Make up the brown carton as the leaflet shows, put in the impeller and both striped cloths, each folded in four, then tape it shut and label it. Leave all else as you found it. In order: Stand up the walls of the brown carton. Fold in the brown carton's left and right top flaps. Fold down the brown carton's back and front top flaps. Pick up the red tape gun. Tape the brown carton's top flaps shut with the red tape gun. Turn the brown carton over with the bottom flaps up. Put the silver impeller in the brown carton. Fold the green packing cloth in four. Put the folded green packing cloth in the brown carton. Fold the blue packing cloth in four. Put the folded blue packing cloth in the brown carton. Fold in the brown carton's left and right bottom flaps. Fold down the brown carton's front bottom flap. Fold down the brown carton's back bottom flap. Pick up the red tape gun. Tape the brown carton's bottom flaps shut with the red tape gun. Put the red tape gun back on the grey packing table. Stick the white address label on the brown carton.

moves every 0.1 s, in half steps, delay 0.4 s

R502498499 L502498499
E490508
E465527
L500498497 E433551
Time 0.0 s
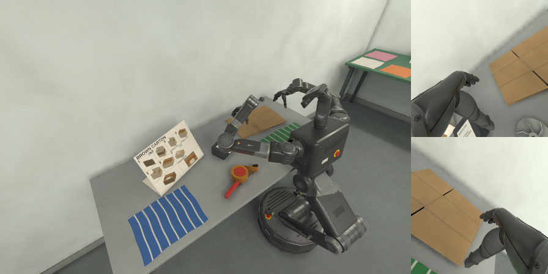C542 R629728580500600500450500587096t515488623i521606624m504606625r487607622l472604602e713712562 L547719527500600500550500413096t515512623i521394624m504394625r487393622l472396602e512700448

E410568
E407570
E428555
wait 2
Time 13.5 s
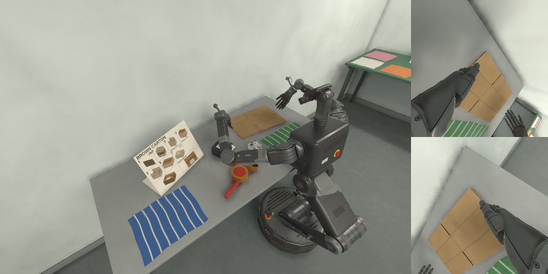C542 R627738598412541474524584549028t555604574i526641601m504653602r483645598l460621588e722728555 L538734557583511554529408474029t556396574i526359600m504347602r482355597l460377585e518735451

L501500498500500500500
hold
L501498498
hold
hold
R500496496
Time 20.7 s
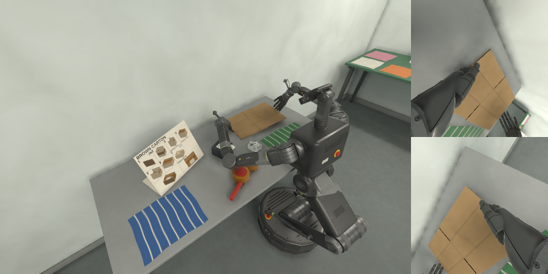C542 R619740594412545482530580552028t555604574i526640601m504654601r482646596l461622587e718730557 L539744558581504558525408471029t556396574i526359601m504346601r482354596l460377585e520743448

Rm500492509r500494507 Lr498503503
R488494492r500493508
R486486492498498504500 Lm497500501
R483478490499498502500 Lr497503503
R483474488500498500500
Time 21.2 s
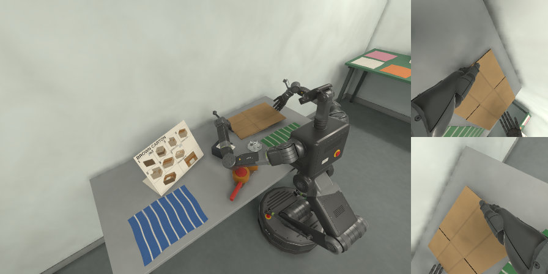C542 R619740594412545483530580552029t555604574i526640601m504655600r482646596l461622587e718730557 L539744558581505558526408472029t556396574i526359601m504346601r483354597l460377585e520743448

R481474489 Lm497499499
R483474490499498502500r500493507 Lm497500500
R481472489499498502500 Lm497501501
R479472488500498500500r500493507 Lm497502502
R479472488500498500500m500493507 Lm497501501r498504504
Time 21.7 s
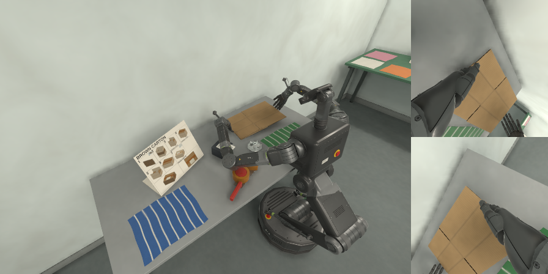C542 R618737593414548483533578553028t555604574i526640601m504654601r482645597l461622587e716728558 L539744558581505559526408472029t556396574i526359601m504346602r482354597l460377585e520743448

R479472488500496500500 Lm497500500
R480472487499496502500r500493508
R480472487499498502500m500492508 Lr498504504
R477474488499498502500 Lm497501500r498504505
R473474486502498501500r500493507l499501498
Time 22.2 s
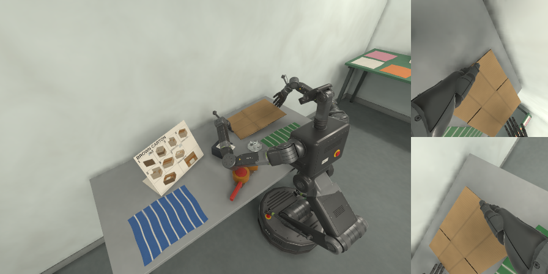C542 R616731593416552484537575555028t555604574i526641601m504654602r482645597l461622586e711724560 L539744558581505559526408472029t556396574i526359600m505346602r482355597l460377585e520743448

R470478484r500494506 Lm497501499
R469480482499496502500 Lm497501500
R470486484r500492508 Lm497499499
R475492487r500491510 Lm497498498
R481498489497498507500m499490511r500490510 Lm497499499
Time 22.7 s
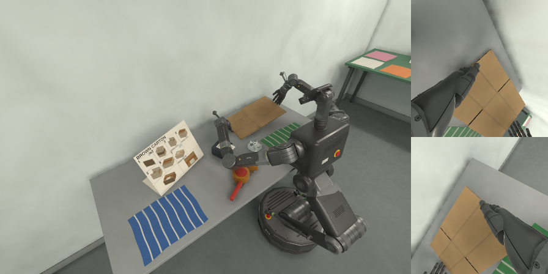C542 R613725592419556486540572557028t555604574i526641601m504654601r482646597l460622587e706720563 L539744558581505559526408472029t556396574i526359600m504346601r482355597l460377585e520743448

Rm499489511r500489511 Lm497500500
Rm499489512 Lm497500501
Rm499489512
R478502486498496504500m499489512r500489511 Lm497502503
R470502484502496496500m499488512 Lm497503504
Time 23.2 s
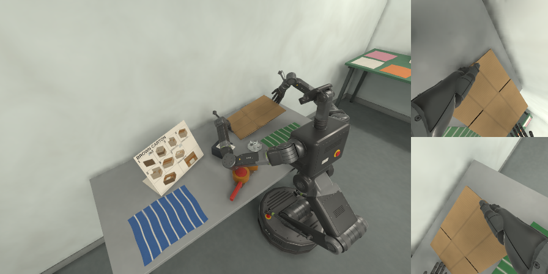C542 R611722590420559487542570557029t555604574i526641601m505655600r483647595l460621588e702718564 L538744558581506559527408472029t556396574i526359600m504345599r483354596l460377585e520742448

R463504481504496491500m499489511 Lr497506506
R461504480502496490500r500489512 Lm497503503
R462506478502496490500m500488512 Lm497503503r497506506
R463506479504496491500m500487513r500487513e465484504 Lm497503503r497506506
R464508482504498491500m500487512r500488512e472480503
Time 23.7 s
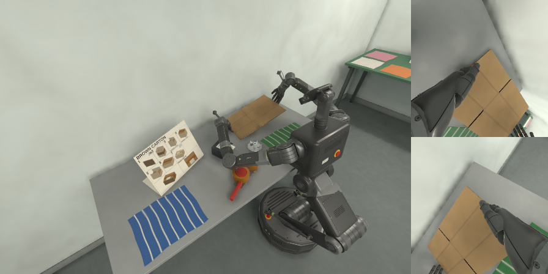C542 R610722590424563488546566559029t555604574i526641601m504655601r482646596l460621588e700717564 L538744558581506559527408472029t556396574i526359600m504345601r483354596l460377585e520742448

R474504489505500489500m500492507e475476502 Lm497502502
R486502492m501494505r501496503 Lr498504504
R492502494500498500500m501496504r501498502 Lr499504504
R497502497m501497503r501499501 Lm498500500
R499502497498498504500m500498503r500499501
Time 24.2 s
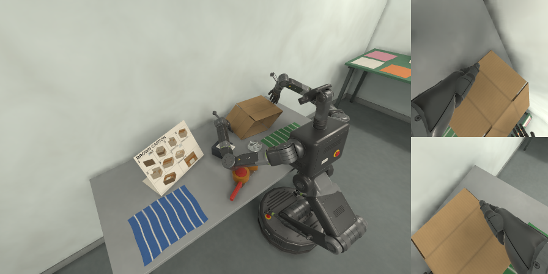C542 R603724587433574492554556563025t555604574i526641601m504646609r482638605l460621587e691711566 L538744558581505559526408472028t556396574i526359600m504348604r481357599l460377585e520742448

Rm500497503r500500499l500502497
R494496495m500497503r500501499 Lr499503504
R483488490m500498502r500499501e491480500 Lm498500500r499503503
R473478486498498505500m500498502r500502499e489464500 Lr500503503
R470474484m500497502e489458500 Lm498499499r500502502
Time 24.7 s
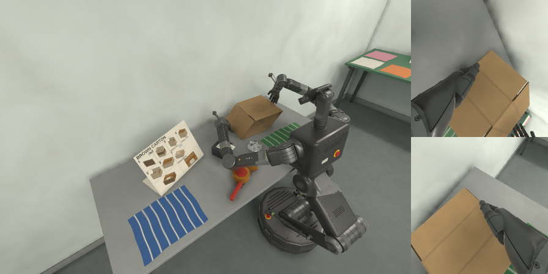C542 R602724586436576492556553564026t555604575i526641600m505648608r483639603l460621587e688709566 L538744558581505559526408472028t556396574i526359600m504348603r481357599l460377585e520743448

R470476484498500505500m500498502e481464498 Li500498497
R467480485m500499500r500500499e475476497
R465480484m499500499r500500499
R464482482r500500499
R464484482m499498502
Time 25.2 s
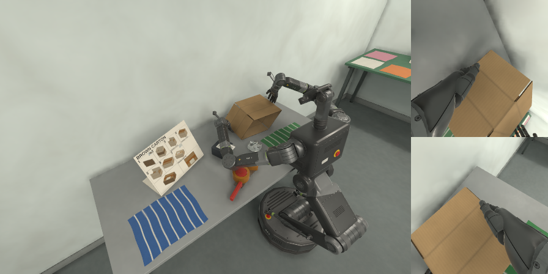C542 R598721584435575492555554564027t555604575i526641600m505651605r483643600l461621588e687703566 L539744558581504558525408472028t556396574i526359600m504347602r482356598l460377585e520743448

R463488481499498502500m500497503
R462490483m500497503e466474493 Lm497499499r500502502
R462492483500500500500e467470492
R462496483500500500500r499498503e465474491
R459500479500500500500e460490491 Lm497499498
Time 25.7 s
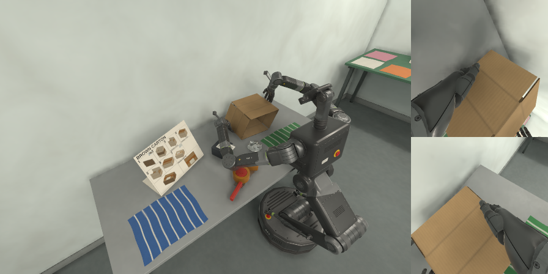C542 R589716580434575492555555564028t555604575i526641600m504653601r483645597l461621588e679698565 L539744558581504558525407472028t556396574i526359601m505347602r482356598l460377585e520743448

R459502479500500500500m499498503 Lm497498497
R459504479500498500500 Lm497499498
R458506481501498498500
R458510481499500497500m498497504
R458512481499500497500m498497504e462486483 Lm497500499
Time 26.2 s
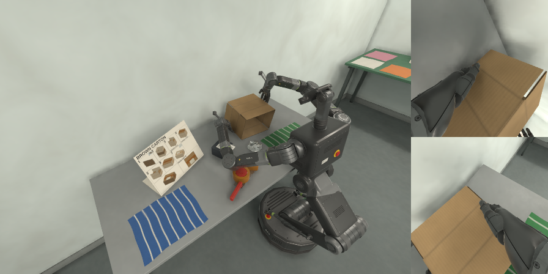C542 R580715576437577493556552564028t555604575i526641600m505654601r483646596l461621587e671692563 L539744558581504558525407472028t556396574i526359601m505347602r482355597l460377585e520743448

R460512482501500498500r499497503e464480482 Lm497500500r500502502
R470504484503500499500 Lm497500500
Lm497500500
Rm501499501 Lr500501502
R503498499
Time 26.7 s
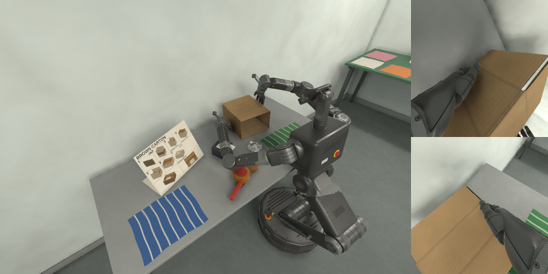C542 R570717572440580494558548565028t555604575i526641600m503653603r482644598l461621587e660690559 L539744558581504558525407472028t556396574i526359601m505348602r482356598l460377585e520743448

Rm501500500r501500500 Lm497500500r500500501
hold
Rr501500499 Lr499500500
Rm501500500 Lr499500499
R504500500 Lm498499500
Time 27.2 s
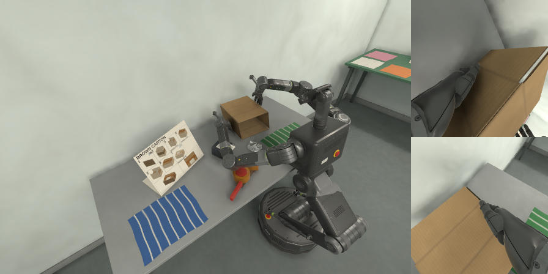C542 R567717571441580495559547566028t555604575i526641600m504652603r482643599l460622587e656687557 L539744558581503558524407471028t556396574i526359601m504348603r483356599l460377585e520743448

Rm501500500r500499502 Lr500499498
Rr500499501 Lm499498498
Rr500499502 Lm499497497r500498496
Lr500498496
Rr500500501 Lm499497496r500498495
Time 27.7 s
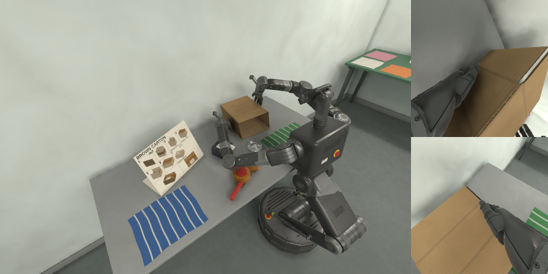C542 R567717571441580495559547566028t555604575i526641600m504653602r483644597l460622587e656687557 L539744558581503558524407471028t556396574i526359601m503348604r482357600l460377585e520743448

R511494505498500504500 Lm499499499
R522490510497500507500r499500500 Lm499496495
R534486513495500511500 Lr500499500
R534486511494498513500i500500499m500500499 Lm499496494
R534488513494498513500 Lr499499499
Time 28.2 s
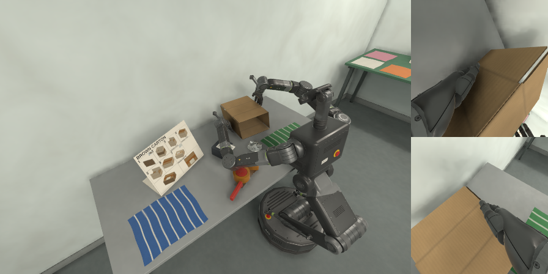C542 R567717571441580495559547566028t555604575i526641600m505653602r483645598l460622587e656688557 L540744558581502558523407471028t556396574i526359601m504348604r483356598l460377585e521743448

R533488515495500511500 Lm499500500r499500500
R538488517494500513500i501504495r501500499 Lm499496494
R545488518493500515500m500500501 Lm499496493
R550490520493500516500r501500500 Lm499495492
R546490519493500516500r501499501 Lm499495492
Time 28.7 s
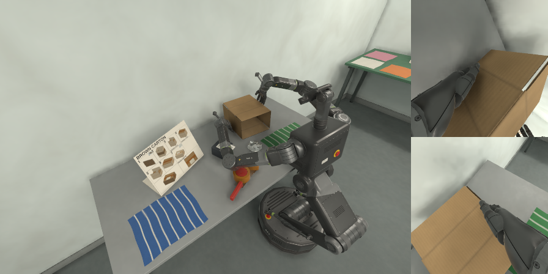C542 R574715574434574491554555564027t555604575i526639602m505653601r482645598l460622586e665689561 L540744558581502558523407471028t556396574i526359601m504348604r483356597l460377585e521743448

R534494513495500511500i500503496r500500501 Lm499495492
Lm499496492
Lm499496491
R500498500 Lm499498494
Lm498496494
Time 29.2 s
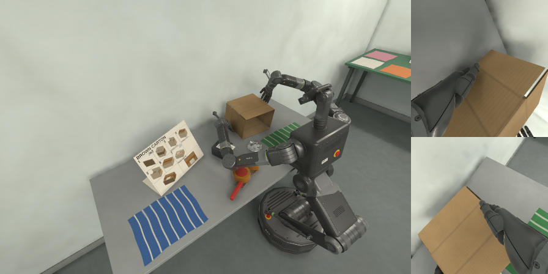C542 R584712578425565488547565560028t555604575i527640601m505654602r483645597l460622586e679693564 L540744558581502558523407471028t556396574i526359601m504347603r483355598l460377585e521743448

R510498502499500502500
R525500509497500507500 Lm498496496
R539502515495500511500
R546500519494500513500
R546502519494500513500l500501498 Lm498497497
